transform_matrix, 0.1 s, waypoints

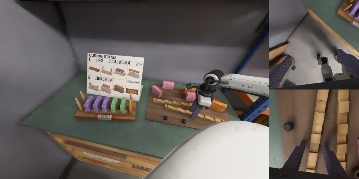R 242 -559 24, 0 0 -100, 54 -84 0, 48. L 480 216 404, 0 0 -100, 0 -100 0, 128. Base. Head -36 40. Camera 139 -50 533, 62 -45 -64, -59 -81 0
right matrix: 0.843 0.538 0.002 0.242 0.538 -0.843 -0.001 -0.559 0.001 0.002 -1.000 0.024; gripper: 0.048
left matrix: 1.000 0.000 0.000 0.480 0.000 -1.000 0.000 0.216 0.000 0.000 -1.000 0.404; gripper: 0.128
base: 0.000 0.000 0.000
head: -0.627 0.697

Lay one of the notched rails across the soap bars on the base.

right matrix: 0.851 0.525 0.001 0.242 0.525 -0.851 -0.004 -0.559 -0.001 0.004 -1.000 0.023; gripper: 0.008
head: -0.622 0.694
